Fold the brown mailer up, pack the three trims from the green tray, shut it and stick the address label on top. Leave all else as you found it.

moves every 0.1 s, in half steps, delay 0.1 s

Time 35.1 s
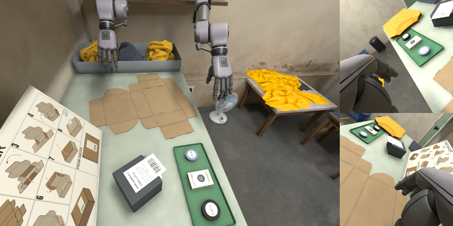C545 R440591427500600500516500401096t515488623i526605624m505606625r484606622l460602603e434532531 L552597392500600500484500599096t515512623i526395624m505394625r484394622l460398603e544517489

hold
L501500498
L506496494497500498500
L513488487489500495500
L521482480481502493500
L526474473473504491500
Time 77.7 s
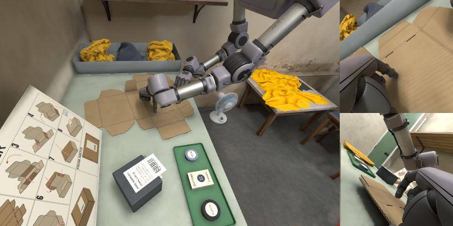C545 R525631423476578442473438427029t515516608i524577610m505544574r489540566l473537560e607578495 L483636408497600500545502411070t513512623i526397625m505456574r489460566l473462560e569569389

R477484491 Lt514490503
R472478488
R470480488t491509500
R466482486498496503500
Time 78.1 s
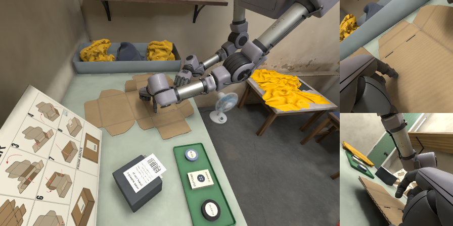C545 R523628423476578442473438427029t516516608i524577610m505544574r489540566l473537560e607578495 L483636408497600500545502411070t514512623i526397625m505456574r489460566l473462560e569569389

R478482489499494497500t496505500
R484482492502496497500
R477482491502498497500t499503499
R469486505508494495500t500502499
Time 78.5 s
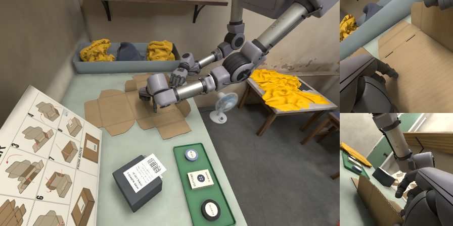C545 R517625420478579442474438426025t508520609i524577610m505544574r489540566l473537560e602580494 L483636408497600500544502410070t516512623i526397625m505456574r489460566l473462560e569569389

R462492524515490495500t501501499 Lt512491502
R454496537522488495500t502500499 Lt511491502
R448498539527484493500t502499499
R446500535533484492500t502499499
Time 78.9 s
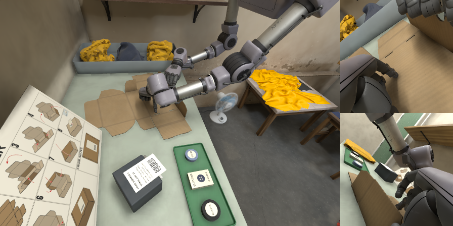C545 R509623423485585449476447419025t512520608i524577610m505544574r489540566l473537560e591582499 L483636408498600500544501410071t516512623i526397625m505456574r489460566l473462560e569569389

R448506532533484492500t500498500 Lt510491503
R448512532535484493500t499498500
R450518533535484493500
R449528525531486495500t498498501 Lt509491503
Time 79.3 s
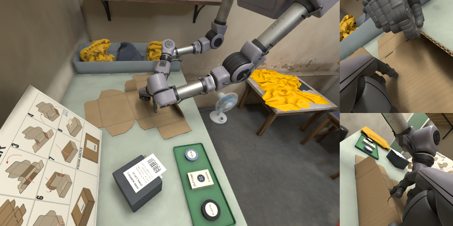C545 R497625430495595470484469406026t516519607i524577610m505544574r489540566l473537560e572582503 L483636408498600500544501410071t517512623i526397625m505456574r489460566l473462560e569569389

R451538515523490497500t498498501
R462540505513494498500t498498501 Lt508491502
R474540501506496501500
R485534502t493496502
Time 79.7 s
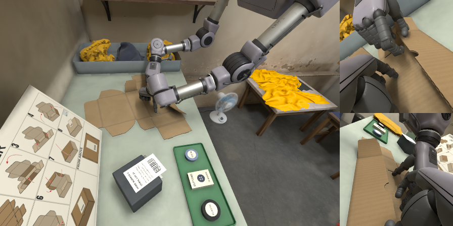C545 R487630433500599485490485402025t522520607i524577610m505544574r489540566l473538560e558580500 L483636408498600500545501411070t517512623i526397625m505456574r489460566l473462560e569569389

R492534502 Lt507491503
Rt486497503
Rt484497503
R499530502t482498503i500499500
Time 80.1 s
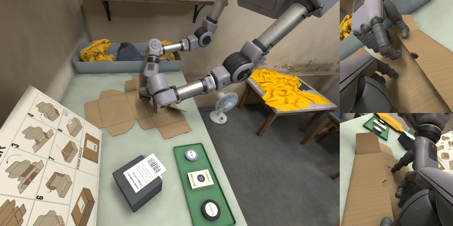C545 R486631433500599488490488401025t528520606i524577610m505544574r489540566l473537560e556579499 L483636408497600501545502411071t517513623i526398625m505456574r489460566l473462560e569569389

R509516501493500503500t480495505i500503503 Lt506491503
R524500503488504504500t480491510i500506507
R538480507482508506500t480485515i500506510
R547462515478510505500t481480515i500509512 Lt505491503
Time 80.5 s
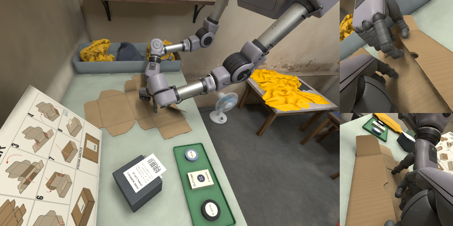C545 R488630433499599485488485402028t519519608i524580613m505544574r489540566l473537560e559580500 L483636408498600501545502411070t517512623i526397625m505456574r489460566l473462560e569570389

R554456523475514503500t489480508i501510508
R553450532472520504500t493486501i501511504
R537458546479526504500t498491498i501511501 Lt504491502
R517472557490532501500t502490497i501509500 Lt504492502
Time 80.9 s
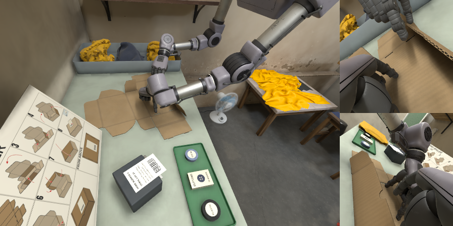C545 R496619437492595469478468408057t501496623i525593625m505544574r489540566l473537560e574582510 L483636408498600501545502411070t517512623i526397625m505456574r489460566l473462560e569570389

R505478564497538501500t505490497i501508499
R502482567500538500500t512495500
R496498563501536498500t511500502 Lt504491503
R494520555503532499500t508502502
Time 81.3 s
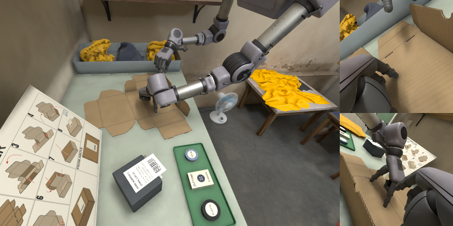C545 R497613449483594469455465418074t507485621i526605625m505544574r489540566l473537560e583579525 L483636408498600501545502411071t516513623i526397625m505456574r489460566l473462560e569570389

R493552535503522499500 Lt503491503
R491576515
R473568502500502500500
R449540499
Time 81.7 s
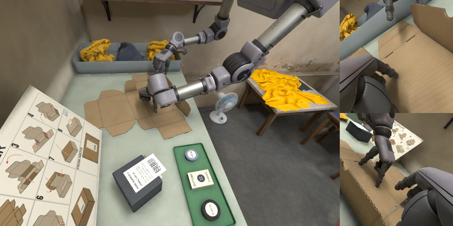C545 R493623457479594473442466426072t515488623i526605624m505544574r489540566l473537560e585578528 L483636408498600501546502411070t516512623i526398625m505456574r489460566l473462560e569570389

R438512483499494502500
R443492463498486503500
R466488449495476504500 Lt503491502
R490488447493468503500t500502501
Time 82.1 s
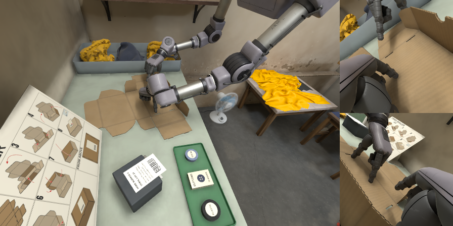C545 R480626453479593471446464424073t515486622i526605624m505544574r489540566l473537560e573580519 L483636408498600501546502411070t516512623i526397625m505456574r489460566l473462560e570570389

R511492451493464503500
R521494454493464503500t500503501
R530498462492464502500t500503501
R534500467490464501500t500503501
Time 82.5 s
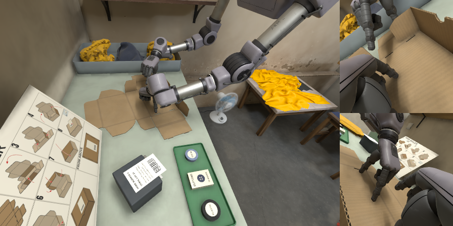C545 R479624441485591462468459415073t515487623i526605624m505544574r489540566l473537560e565581511 L483636408498600501546502411071t516513623i526397625m505456574r489460566l473462560e569570389

R538502472493464500500
R542502474493464500500
R545502480491464499500 Lt502490503
R551504486490462497500t501502500
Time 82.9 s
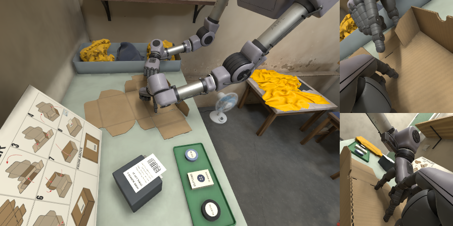C545 R486623434495588453492453412071t515488623i526605624m505544574r489540566l473538560e560580506 L483636408498600501546502411071t516513623i526397625m505456574r489460566l473462560e569570389

R550506491492464498500
R551506496492464498500t501501500
R547506500493466496500t501500500
R543506503493472496500
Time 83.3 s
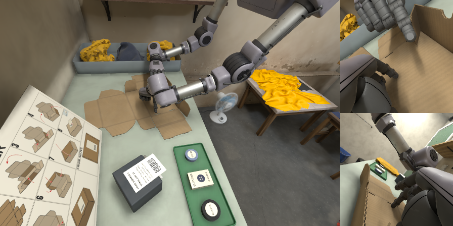C545 R496623431509585448516447416070t515489623i526605624m505544574r489540566l473537560e556580502 L483636408498600501546502411071t515513623i526397625m505456574r489460566l473462560e570570389

R531504503495482497500t501500499
hold
Rt501502500 Lt502491502
Rt502503501
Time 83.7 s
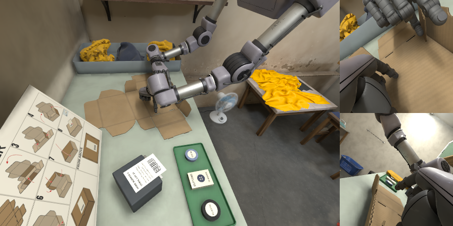C545 R501623431517583447527444421071t515489622i526605624m505544574r489540566l473537560e554579501 L483636408498600501546502411071t515513623i526397625m505456574r489460566l473462560e570570389

hold
hold
Lt502491502
Rt500501500 Lt502492502
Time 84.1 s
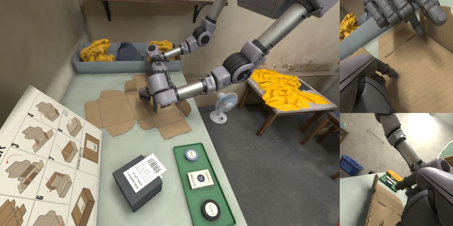C545 R501623431518583447527444421068t516491623i526605624m505544574r489540566l473537560e554579501 L483636408498600501546502411071t515513622i526397625m505456574r489460566l473462560e570570389

hold
hold
Lt502493502
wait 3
R493490512 L530516497t502493501
R478474521 L535494489
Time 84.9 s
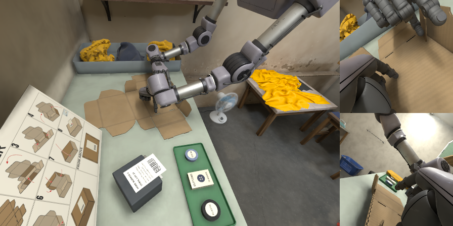C545 R501623431518583447527444421068t516491623i526605624m505544574r489540566l473538560e554579501 L483636408498600501546502411071t515513622i526398625m505456574r489460566l473462560e570570389

R469458528503500499500 L532468470t502496501
R466446529508498502500t500499500 L526444450t500502500
R472434530521500508500t499497500 L527436432t499505500i501492499
R484436530530500512500t499497500 L534442429500498500500t498504499i501488497
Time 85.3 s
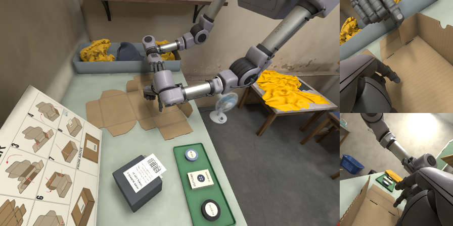C545 R494613438517586451528449419069t516491623i526605624m505544574r489540566l473537560e549577504 L490628400499600500545500411061t517508624i524409628m505456574r489460566l473462560e576573387

R485462517533500511500t499498500 L545452445505490503500i501489497
R472486499534500509500t500499500 L549458466509482508500t499501500
R462510482536500510500 L549472492512474512500i500497499
R458526472535500512500 L545484511513472513500
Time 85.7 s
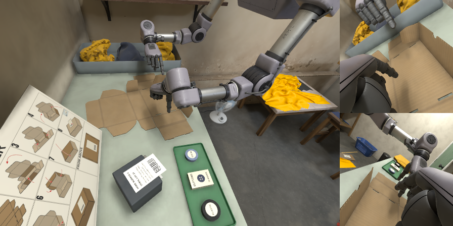C545 R489607441509596475531473409072t515488623i526605624m505544574r489540566l473537560e546576506 L499617390494600504553506416071t515512623i526396625m505456574r489460566l473462560e587577379

R461540464533500511500 L543490522513472513500i500499500
R467550459530500512500 L542490523513470513500
R489562449521500508500 L544490524514470516500
R512572446509498505500 L544490524514470516500
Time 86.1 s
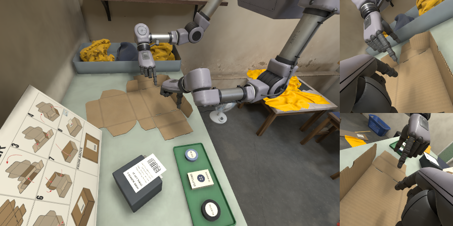C545 R481616433501600498532498405072t515488623i526605624m505544574r489540566l473537560e539572494 L508615395483598511569520431072t515512623i526395624m505456574r489460566l473462560e605581382

R519576458 L544490524515470514500
R514570473501500503500 L541490525514472516500
R506558487 L541492525514472516500
R502548497 L541492525514470516500
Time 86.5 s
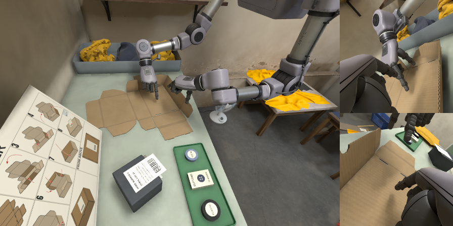C545 R484631425500600501533501406072t515488623i526605624m505544574r489540566l473537560e540572486 L516612400469594515579535450072t515512623i526395625m505456574r489460566l473462560e624582389

R502536501 L537492520512474512500
R499528502 L529494518510480511500
R501528503 L515498509505488508500
R502536504i500498501 L506500501
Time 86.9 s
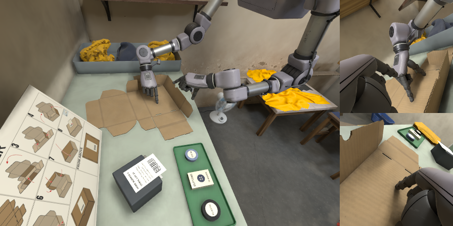C545 R483636425500600500533500406073t517487623i526606624m505544574r489540566l473537560e538571485 L523610405458589516583545468072t515512623i526395625m505456574r489460566l473462560e639579399

L501500498500500500500
R504536505t497502501
Ri500497501
Rt496503501
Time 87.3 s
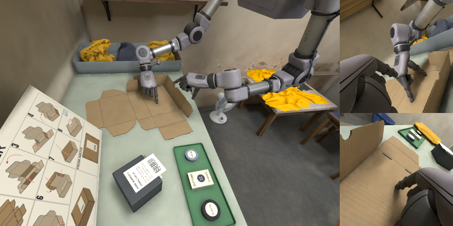C545 R483637425500600499534499406074t518486622i526606624m505544574r489540566l473537560e538570484 L523610405457589516583546468072t515512623i526395625m505456574r489460566l473462560e641578401

hold
Rt495504501
Ri500496501
Rt494505501 L502498497
hold
Rt494505501i500495502
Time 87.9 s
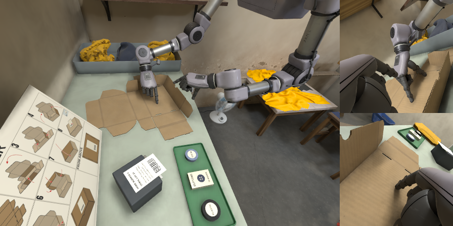C545 R483637425501600499533499406074t517486622i526607624m505544574r489540566l473537560e538570484 L523610405457589516583546468072t515512623i526395625m505456574r489460566l473462560e641578401

Rt493506501
Ri499494502
R504536505502502501500t493507501
L503514495500502500500
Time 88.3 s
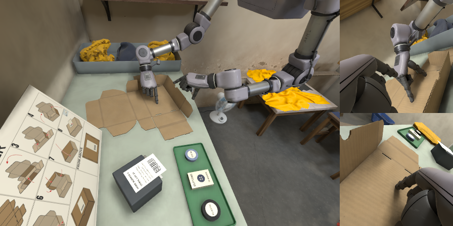C545 R483637424501600500533499406075t516485622i526606624m505544574r489540566l473537560e538571484 L523610405457589516583546468072t515512623i526395625m505456574r489460566l473462560e641578401

Rt493508502i499494502 L507538488500504500500
Rt493508502i499493502 L505562484500504500500
Rt492509501i499492502 L496578484
L478564475498504499500
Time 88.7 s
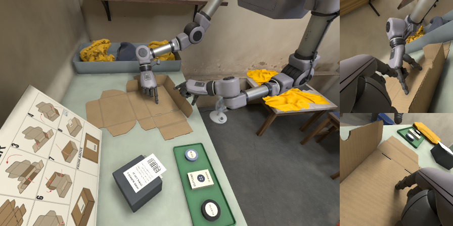C545 R483637424501600500533499405074t516486622i526606624m505544574r489540566l473537560e538570484 L524620402458589518582546466072t515512623i526395625m505456574r489460566l473462560e640579399

L463532461498512499500
Rt492507501i499491503 L454502460500522500500
R505536503i499489503 L454486476500532500500
Ri499487503 L455480496498536499500
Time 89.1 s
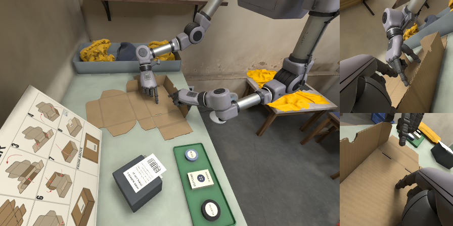C545 R483637425501600500532500405074t516486622i526608623m505544574r489540566l473537560e538571484 L516626396460589523578546457072t515512623i526395625m505456574r489460566l473462560e630581392

Ri499486504 L456480511498538499500
Ri498485504 L459486524500538500500
Ri498484504 L463490534500538500500
L470492545500538500500
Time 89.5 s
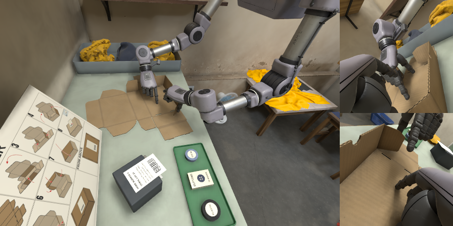C545 R483637425501600500532499405075t515485622i526606624m505544574r489540566l473537560e538571485 L507622400468589532562546437073t515514622i526395625m505456574r489460566l473462560e613582386

Rt492508501 L478496552500536500500t500498501
L491502565501532498500
L506508574501524498500t500497501
L517510569500514500500t500496501
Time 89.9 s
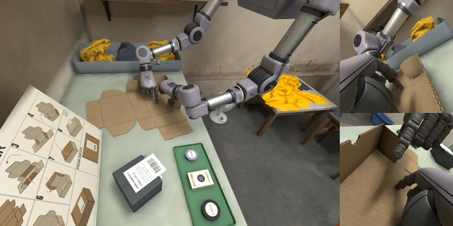C545 R483637424501600499532499405075t515485622i526606624m505544574r489540566l473537560e538571485 L503622413477589539545546423073t515514622i526395625m505456574r489460566l473462560e599581389

L523512551500506500500
L518508528
L509504508
L503502499
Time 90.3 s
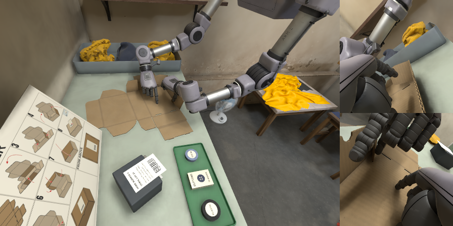C545 R483637424501600500532499405074t515486622i526606624m505544574r489540566l473537560e538571484 L507624422479589540541545421070t515511623i526395625m505456574r489460566l473462560e600581396

Rt491508501
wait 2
Lt500500499
hold
L500502500
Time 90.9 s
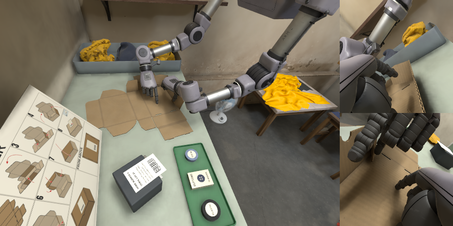C545 R483637424501600499532499405075t515485622i526606624m505544574r489540566l473537560e538571485 L507624422479589540541545421070t515511623i526395625m505456574r489460566l473462560e600581397

Lt501500500
Lt501498501
Lt502497501
hold
hold
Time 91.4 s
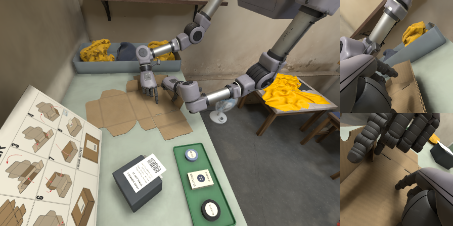C545 R483637424501600499532499405075t515485622i526606624m505544574r489540566l473537560e538571485 L507624422479589540541545421069t515510623i526395625m505456574r489460566l473462560e600581397

hold
hold
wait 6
Rt492508501 L497490486t500491503i500502501
L492478471t499488502i499505501
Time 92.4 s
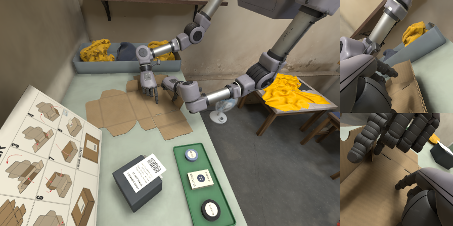C545 R483637424501600499532499405075t515485622i526606624m505544574r489540566l473537560e538571485 L507624422479589540541545421068t516509623i526395625m505456574r489460566l473462560e600581397

L491470462498500499500t499487498i499508501
L494468459t500491494i499509500
L501464456497500498500t500492490i499509500
L509462454495500497500t500492488i499510496
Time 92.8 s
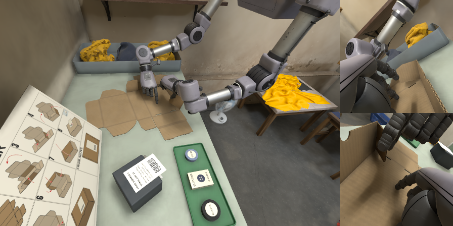C545 R483637424501600500532499405074t515486622i526606624m505544574r489540566l473537560e538571485 L505619416479589539542545421049t515494622i525404626m505456574r489460566l473462560e599581391

L517464452495500497500t500496493i499510491
L524468449493500496500t500496493i499510487
L524480437490498494500t500497498i499508490
L520494428490496494500t501492497i500505501m500500499r500500499l500500499
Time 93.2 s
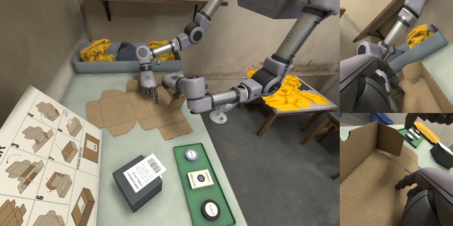C545 R483637424501600499532499405074t515486622i526606624m505544574r489540566l473537560e538571485 L508611405481592535543540419034t515487611i524419617m505456574r489460566l473462560e601581383

L515510425490496494500t500499499i500500499m500500499r500501500l500500499
L512522426488494493500t500499499i500500497m500501500r500501500l500500501
L510526422488494493500t500502500i500501495m500500501r500500501l500500501
L509526424488494493500i500501497
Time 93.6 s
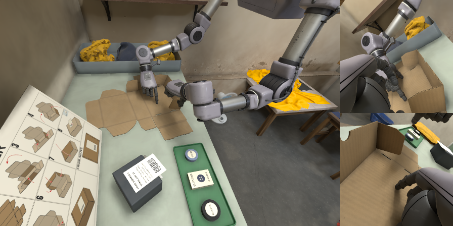C545 R483637424501600499532499405074t515486622i526606624m505544574r489540566l473537560e538571485 L512612389485595527547531418028t516483608i524423612m505457574r489460566l473462559e604579372

L508532425488494493500
L509538431486496492500
L508546437485498493500
L507552443485498493500r500500499
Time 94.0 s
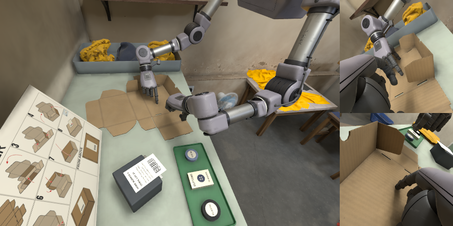C545 R483637424501600499532499405074t515486622i526606624m505544574r489540566l473537560e538571485 L514619373489598519552522417028t516483609i524424609m505456575r489460567l473462560e604576363

L505558454486498492500
L503560460486500492500
L501552472491500495500
L499544486495500497500
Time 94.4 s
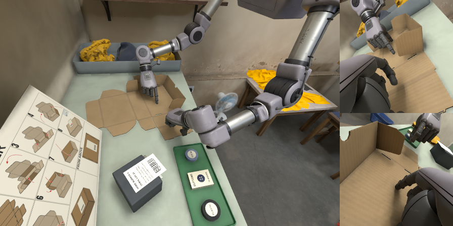C545 R483637424501600499532499405074t515486622i526606624m505544574r489540566l473537560e538571485 L515631362495599509554511416028t516483609i524424609m505456575r489460566l473462560e601574360

L498534496494500499500
L497524505
L497518510
L494512513
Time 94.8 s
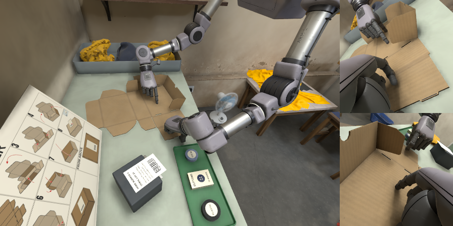C545 R483637424501600499532499405074t515486622i526606624m505544574r489540566l473537560e538571485 L515639361496600506554507416028t516483609i524424609m505456575r489460566l473462560e598574361

L495508516
L495508520i500499501
L498508515
Rt493508501 L500506512
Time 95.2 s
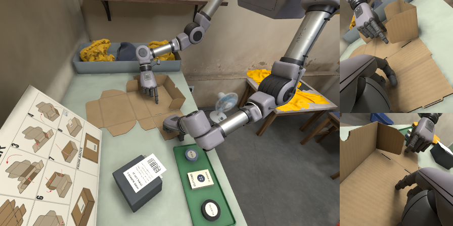C545 R483636424501600499532499405074t515485622i526606624m505544574r489540566l473537560e538571485 L513640363496600505554506416029t516485608i524425609m505456575r489460566l473462560e597575363

L500500512
L500492512t500498500i500498501
L499482513t500497500i500499500
L496472514t501496499
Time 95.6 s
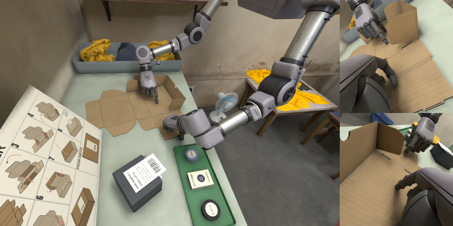C545 R483636424501600499532499405074t515485622i526606624m505544574r489540566l473537560e538571485 L513639364496600505554506416031t515486610i524423610m505456575r489460566l473462560e598575363

L494468517t501495498
L492470521t502493498i500501500
L492472525t502492497
L488474530
